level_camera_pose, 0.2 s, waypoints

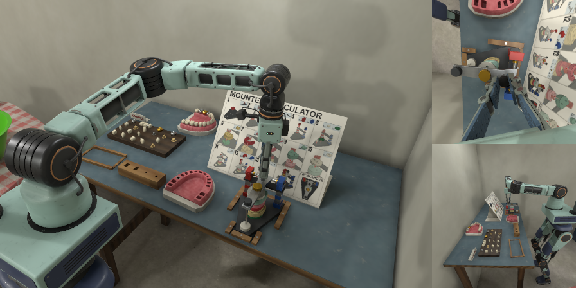R 148 591 747, -1 100 -1, 11 1 99, 20. Base. Camera 1586, 1 56 83, 100 -1 0
R537648437499600499511501599020 B500500500

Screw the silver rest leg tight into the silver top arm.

R537648437499600499511501599032
